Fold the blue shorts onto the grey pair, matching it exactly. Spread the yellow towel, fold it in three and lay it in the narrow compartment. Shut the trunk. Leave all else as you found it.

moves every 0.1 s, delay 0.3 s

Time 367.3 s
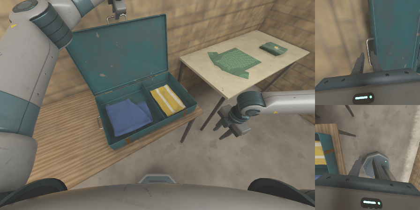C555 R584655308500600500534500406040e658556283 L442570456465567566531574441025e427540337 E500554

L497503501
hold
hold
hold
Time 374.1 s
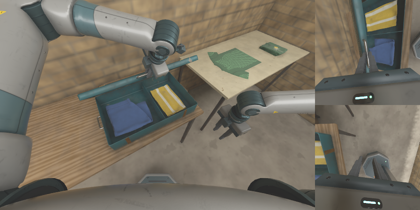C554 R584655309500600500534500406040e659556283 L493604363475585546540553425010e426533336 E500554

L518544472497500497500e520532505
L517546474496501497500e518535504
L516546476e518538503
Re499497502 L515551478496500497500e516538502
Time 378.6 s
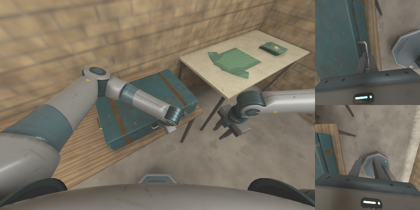C555 R584655309500600500534500406040e658556283 L509678333484594531545535418010e442588334 E500554

L499504499
L499505499
L499498499
hold
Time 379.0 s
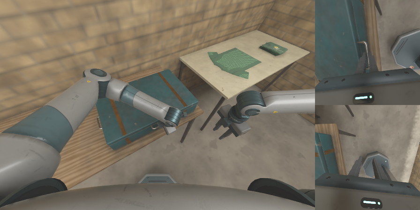C554 R584655309500600500534500406040e658556284 L509680333484594531545535418010e442589334 E500554

hold
hold
hold
hold
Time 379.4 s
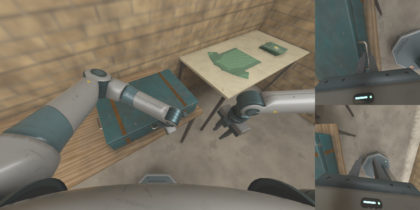C555 R584656309500600500534500406040e658556283 L509680333484594531545535418010e442589334 E500554

hold
hold
L500499498500500500504
hold
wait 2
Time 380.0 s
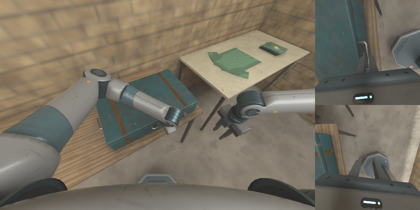C554 R584655309500600500534500406040e658556284 L509680333484594531545535418010e442589334 E500554

L499500498500500500507
hold
hold
hold
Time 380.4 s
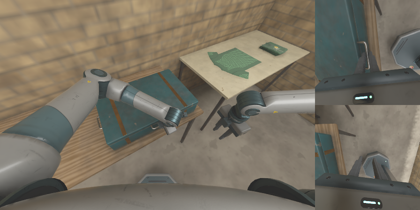C554 R584655309500600500534500406040e658556284 L509680333484594531545535418021e443590334 E500554

L500496498
L501490496
L502484494
L502481493
L502480492
L502481492
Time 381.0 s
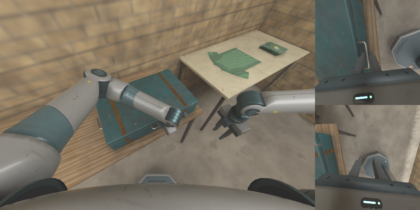C554 R584655309500600500534500406040e658556284 L510678332484594531545535418021e443589334 E500554

L501480492500501500505
L498478491499502499500
L494476490497502499507
L490473489496503499500
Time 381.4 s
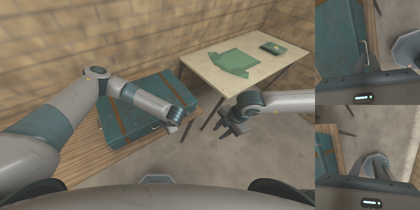C554 R584655309500600500534500406040e658556284 L511673330484594531545535418021e444587335 E500554

L487473488495503499508e483480505
L486474487495504498500
L483477487495504498504
L481481486495503498500
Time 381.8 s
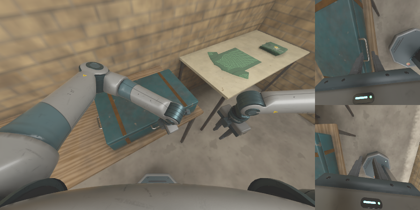C554 R584655309500600500534500406040e658556284 L509665327486595529543532416032e441582336 E500554

L477484486495503499504
L474487485495503499500
L471487486496503499504
L468487487496503498500
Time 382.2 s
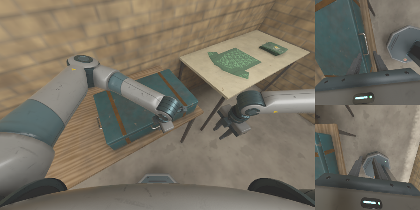C554 R584655309500600500534500406040e658556284 L504657323489597524540526412048e432576337 E500554

L464488489495503498504
L460489490495503498500
L457489491495503499505
L454490492495503499500
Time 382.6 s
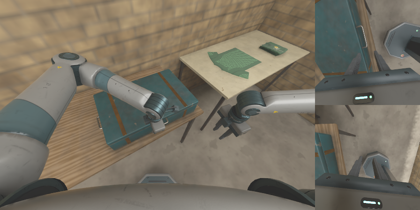C554 R584655309500600500534500406040e658556283 L494652318492598519537521409056e420573335 E500554

L452490494495503499504e442485478
L450492496495503499500e438482474
L448493497496503499504
L447494498496503498500
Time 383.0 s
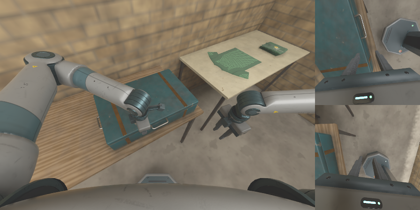C554 R584655309500600500534500406040e658556283 L482649316494599514534516407061e406570332 E500554

L447494499496503498503
L447495500496503499500
L448496501496503499503
L450497502496502499500
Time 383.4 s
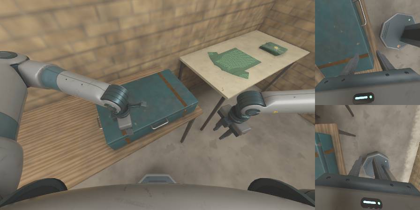C554 R584655309500600500534500406040e658556283 L465647315496599509531510405069e385565322 E500554

L452497502496502499503
L454498502497502499500
L457498503
L461499503498501500500e476492466
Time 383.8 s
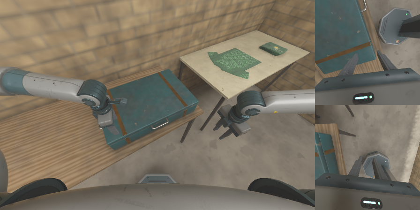C554 R584655309500600500534500406040e659556283 L448646316499600505528505404075e366561306 E500554

L471499502498501500500
L482499501
L493499500500501500505
hold
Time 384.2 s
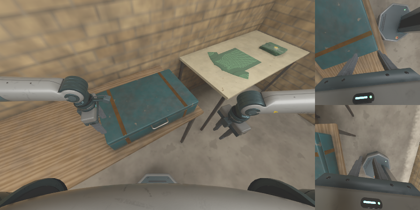C554 R584655309500600500534500406040e659556284 L434645317500600502526501403078e355559291 E500554

L500499499500500500497
hold
hold
hold
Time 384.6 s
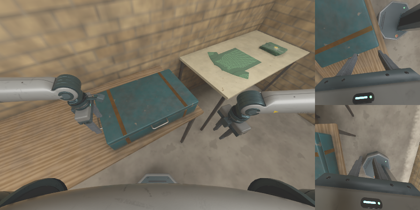C554 R584655309500600500534500406040e659556284 L429645318500600500525500403083e352558287 E500554

hold
hold
hold
L501500500
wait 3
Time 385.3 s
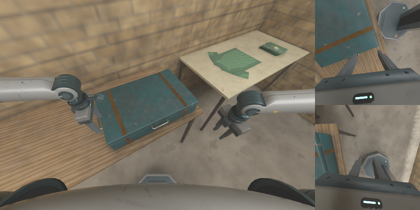C554 R584655309500600500534500406040e659556284 L429645317500600500525500403080e352558287 E500554

hold
hold
hold
hold
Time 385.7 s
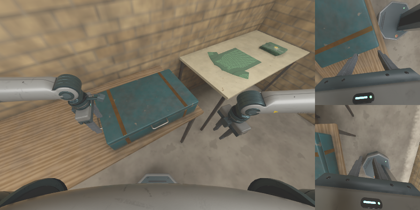C554 R584655309500600500534500406040e659556284 L429645318500600500525500403080e352558288 E500554

hold
hold
hold
hold
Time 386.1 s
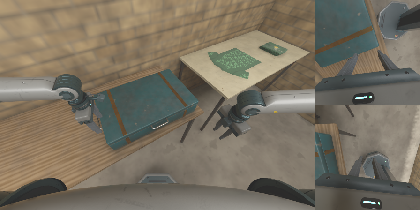C554 R584655309500600500534500406040e659556284 L429645318500600500525500403080e352558288 E500554

done
